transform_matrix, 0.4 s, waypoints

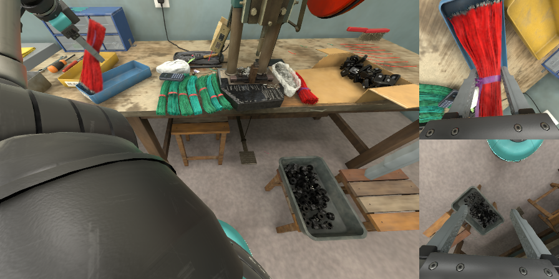R 317 -129 131, 0 0 -100, 0 100 0, 80. L 186 696 141, 36 31 -88, 0 94 33, 43. Camera 65 50 344, 44 41 -80, 68 -74 0
right matrix: -1.000 0.000 0.000 0.317 0.000 1.000 0.000 -0.129 0.000 0.000 -1.000 0.131; gripper: 0.080
left matrix: -0.934 -0.002 0.357 0.186 0.116 0.944 0.309 0.696 -0.338 0.330 -0.881 0.141; gripper: 0.043

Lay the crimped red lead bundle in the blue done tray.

right matrix: -1.000 0.000 0.000 0.317 0.000 1.000 0.000 -0.129 0.000 0.000 -1.000 0.130
left matrix: -0.949 -0.037 0.312 0.245 0.040 0.970 0.239 0.730 -0.311 0.240 -0.920 0.075; gripper: 0.034
